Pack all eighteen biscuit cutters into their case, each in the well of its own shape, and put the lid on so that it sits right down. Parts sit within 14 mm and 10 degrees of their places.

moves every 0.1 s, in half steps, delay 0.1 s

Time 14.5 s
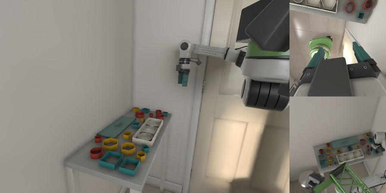C515 R562538476500600500497500600094e634495440

hold
R496500498
R480498491499496505500
R453496480496488512500e485500507
R420494464494480520500e476498510
R390488445492474528500e466496513
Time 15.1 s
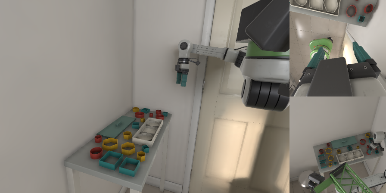C515 R555538473494600498492501600094e631495441

R365480423488468538500e456500517
R346468399482466544500e448498518
R334454376476464549500e440504520
R330438355472464554500e432504520
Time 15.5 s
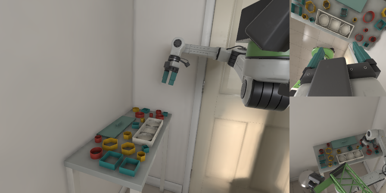C515 R530534459473595487471505596094e624494444

R333424339466466556500e426500517
R342408327459468555500e419500514
R356396323455474553500e416504511
R373390329452482548500e416506509
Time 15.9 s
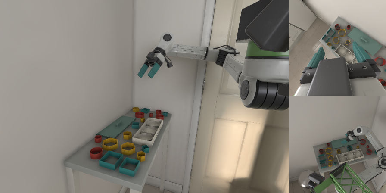C515 R496519427448573456446511583094e608494447

R390388337450488542500e416504504
R403394355450494533500e417502499
R413406372450500526500e420504495
R422422390454504516500e423508493
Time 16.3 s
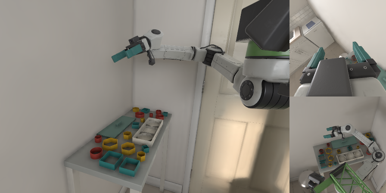C515 R472497393437537432434520572094e590493448

R431438406459508509500e428506490
R441456421463508501500e436504487
R449472435470510497500e443504487
R456484447478510495500e453504488
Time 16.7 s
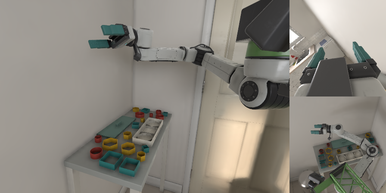C515 R458484373432511427435536566094e575494445

R468494459484508493500e461504489
R478500471489506493500e473502490
R487500482492504495500e482502494
R493498492e492502498
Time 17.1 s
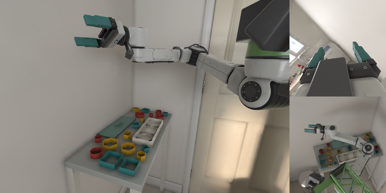C515 R450482364429506430440548564094e567494443

Re497500499
R500500500
hold
hold
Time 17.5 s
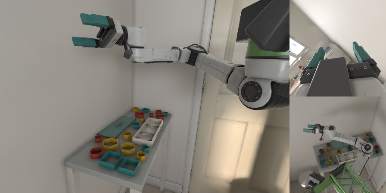C515 R449482363428505431441549564094e565494442

hold
R498500497497500499500
R490500487496502498500
R483504475493504492500
R477510465489508490500
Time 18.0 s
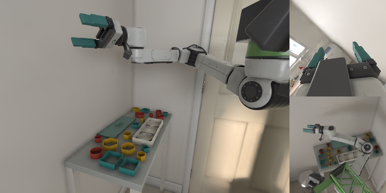C515 R448482362428505431442551564094e564495442

R471518457489510486500
R465530446488510479500
R467548434490512471500e445498470
R471570424493514465500e441504468
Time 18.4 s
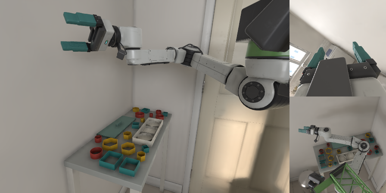C515 R442486353425507435452561563094e556494439

R482596413499512456500e434504460
R498614403506512452500e430504454
R520630401515508447500e431502448
R546646402522504444500e434502444
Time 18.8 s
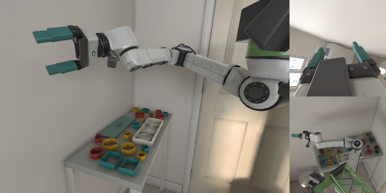C515 R438505336424528441477573564094e543496431

R572652407530500442500e436500441
R598652415538494442500e438498437
R619644430544490445500e442496432
R632630451548484448500e449500435
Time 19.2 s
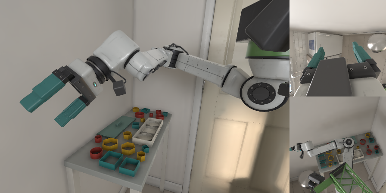C515 R452536316444567451505562578094e529497419

R638610470548480452500e455502436
R637590487546478456500e461504444
R627570501544478461500e467500445
R608552509540480469500e472500449
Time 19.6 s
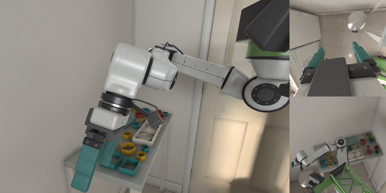C515 R484562309481595477509525596094e518497403

R589536512532482476500e479500461
R567522514525484483500e485500472
R544512511518490487500e489500478
R520506506509496492500
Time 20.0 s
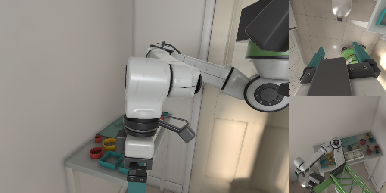C515 R500569311497600496499504600094e515497398

R505502501503498498500
hold
hold
hold
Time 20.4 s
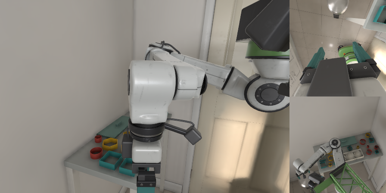C515 R503569312500600500497500600094e514497396

B500500497
B502500485
B505500468
B507500453
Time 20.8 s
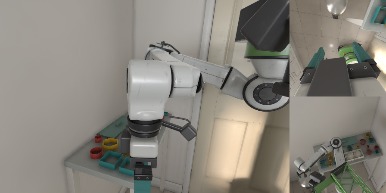C515 R499569320500600500502500600094e515497404

B508500443
B509500436
B509501435
B508501440
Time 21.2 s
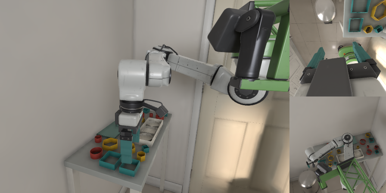C515 R492569350500600500518500598094e520497425

B507500449
B505500463
B503500480
hold
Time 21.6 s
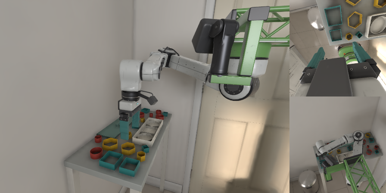C515 R489569375500600500531500595094e528497449

hold
hold
hold
R493522516500488500460
R485546533500476500460
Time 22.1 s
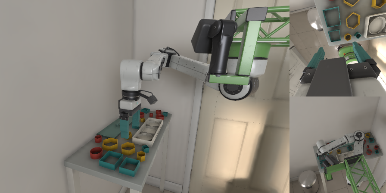C515 R489570376500600500530500595094e529498451

R487564548500468500460
R496566556500464500500
R518562561500462500460e540532543
R540552562500462500464
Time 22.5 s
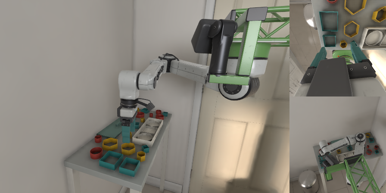C515 R487583386500600500507500600072e534508458

R559536558501462502500
R569528552501462502500
R564532541500462500500
R551540530500464500500e541516525
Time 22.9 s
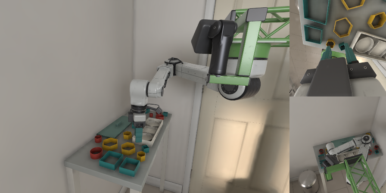C515 R498590396500600500483500598041e544510466

R529542517500472500500
R513534506500480500500
R503522501
R500512500502496499500
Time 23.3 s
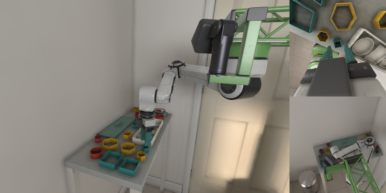C515 R505598400500600500462500593040e550514470

hold
R500500500
hold
hold
hold
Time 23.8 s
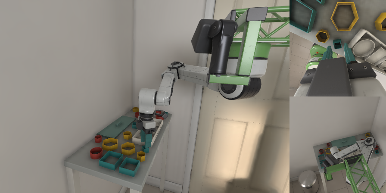C515 R505600401500600500460500592040e549515469

R500518500
R500532500498498501500
R502532499
R502518499
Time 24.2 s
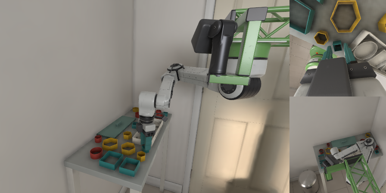C515 R505604401500600500460500592040e549518470

hold
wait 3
R500500500500500500485
hold
hold
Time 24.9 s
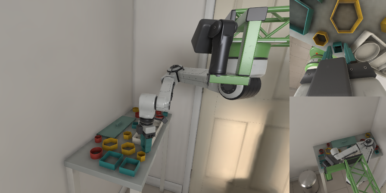C515 R505605400500600500460500591040e549520470

hold
hold
hold
R500492500
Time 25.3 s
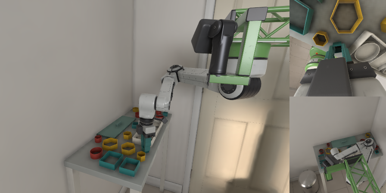C515 R505605400500600500460500591028e549520470

R500464500
R501434506500502500500e510442501
R504428530500512500500e535436512
R508440556500522500500
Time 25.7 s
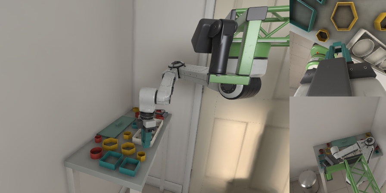C515 R505596401499600500461500592028e550514470

R513462579499532498500
R513480591499536498500
R512494598500538500500
R512500598500540500500e577490519
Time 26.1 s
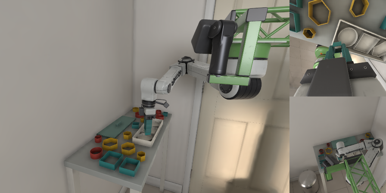C515 R507590418500600499483501599028e565507475

R514502597502540499500
R513504595502538499500
R512508589500538500500
R511512575500538500500
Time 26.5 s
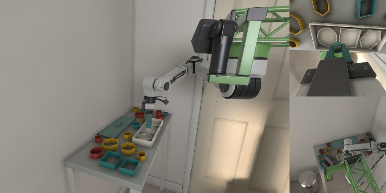C515 R510590438500600500511500599028e580506479

R508518551500530500500e528508504
R503522528501520502500
R501516513
R502510503502504499500
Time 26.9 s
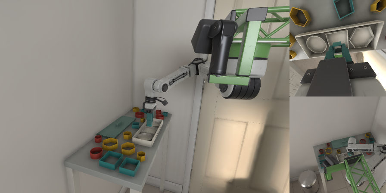C515 R511594448499600499530501595028e587508480

R500504500
R499500498500500500500
hold
hold
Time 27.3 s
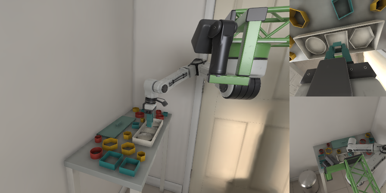C515 R511595448500600500531500595028e587509480

hold
R502508499
R502518499
R502534499
R502544499
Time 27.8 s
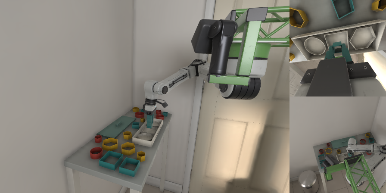C515 R512599448500600500531500595028e587512480

R500536500
R500520500
hold
R500502500
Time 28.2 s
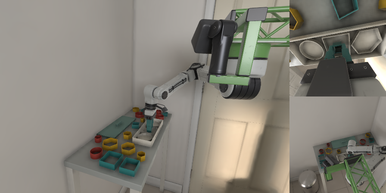C515 R512604448500600500531500595028e586516480

hold
hold
R500500500500500500522
hold
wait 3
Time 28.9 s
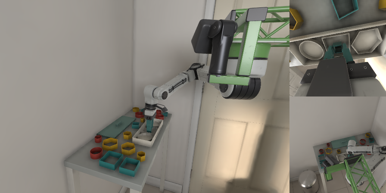C515 R512604448500600500531500595041e586516480

hold
hold
hold
R500486500
R500464500e503472498
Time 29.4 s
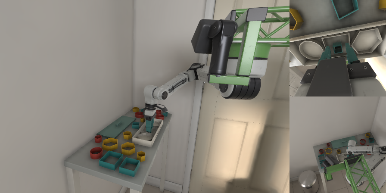C515 R512604448500600500531500595050e586516480

R510454520e520458498
R527458556e547458497
R540472586
R547486598
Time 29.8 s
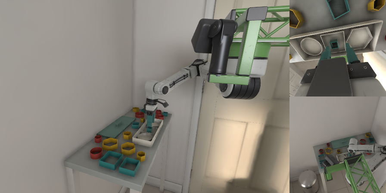C515 R514596453499600500531500595050e591509480

R548496599
R549500601e561492493
R549500601e551494492
R549498601e544496492
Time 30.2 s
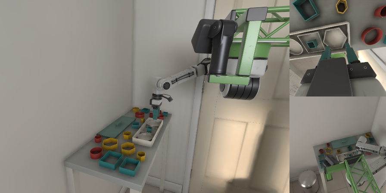C515 R524595473499600499531501595050e605507479

R547500600e538502493
R547500600502498499500e527504495
R548500599e527508495
R549502601e521510496
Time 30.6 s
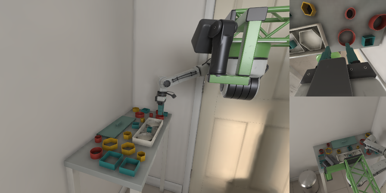C515 R535595497500600499530501595050e615508477

R545504594e513514499
R540508581e507516500
R529514560e503516501
R517520536e497514502
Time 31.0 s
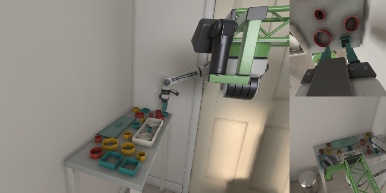C515 R543596514500600499530501595050e617510477

R506520517
R501512506
R501506502
hold
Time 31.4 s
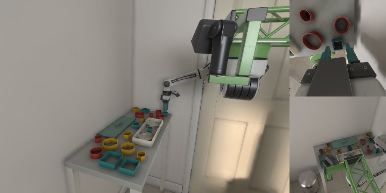C515 R546600519500600500530500595050e616513478

hold
hold
R502516499
R502530499
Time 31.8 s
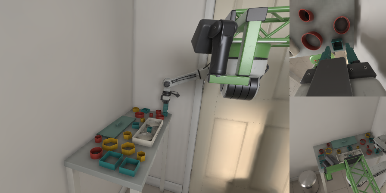C515 R546600519500600500530500595050e616513478

R502530499
R500516500
R500508500
hold
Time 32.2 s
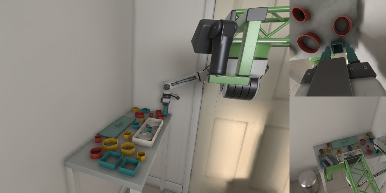C515 R546605519500600500530500595050e616517478

hold
R500498500
hold
hold
hold
R500498500
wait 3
R500500500500500500484
hold
hold
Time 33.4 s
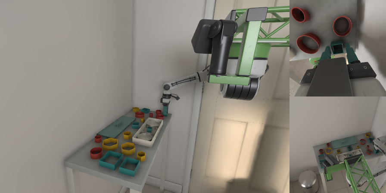C515 R546605519500600500530500595050e616517478

hold
hold
hold
hold
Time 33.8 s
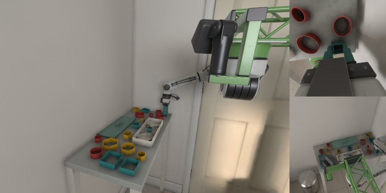C515 R546605519500600500530500595036e616517478

hold
R502480499
R502446499e509464495
R492426484e508448493
R477428453e505448492
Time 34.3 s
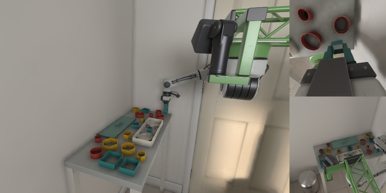C515 R546596518500600500530500595036e617511477

R462450422e499458494
R455472406e495470496
R452490398500502500500e484482500
R449498396e476486503
